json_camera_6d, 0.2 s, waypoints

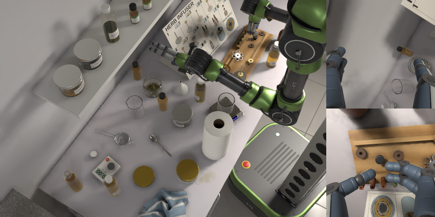R 447 -379 1936, 14 56 82, -50 76 -43, 16, tips 0 -17 129, 12 16 131, -12 16 130. L 6 -213 1595, -71 -32 63, 54 33 78, 126, tips 0 75 145, 12 -74 147, -12 -74 147. Base. Camera 1588, -5 -49 -87
{"right": {"position": [0.447, -0.379, 1.936], "rotation": [0.856, 0.346, -0.385, -0.497, 0.756, -0.426], "gripper": 0.016, "thumb": [0.000, -0.017, 0.129], "index": [0.012, 0.016, 0.131], "middle": [-0.012, 0.016, 0.130]}, "left": {"position": [0.006, -0.213, 1.595], "rotation": [0.451, -0.890, 0.061, 0.539, 0.326, 0.777], "gripper": 0.126, "thumb": [0.000, 0.075, 0.145], "index": [0.012, -0.074, 0.147], "middle": [-0.012, -0.074, 0.147]}, "base": [0.000, 0.000, 0.000]}

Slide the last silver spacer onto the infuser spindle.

{"right": {"position": [0.441, -0.375, 1.935], "rotation": [0.877, 0.310, -0.367, -0.460, 0.763, -0.455], "gripper": 0.015, "thumb": [0.000, -0.017, 0.129], "index": [0.012, 0.015, 0.130], "middle": [-0.012, 0.016, 0.130]}, "left": {"position": [0.006, -0.213, 1.595], "rotation": [0.451, -0.890, 0.061, 0.539, 0.326, 0.777], "gripper": 0.126, "thumb": [0.000, 0.075, 0.145], "index": [0.012, -0.074, 0.147], "middle": [-0.012, -0.074, 0.147]}, "base": [0.000, 0.000, 0.000]}
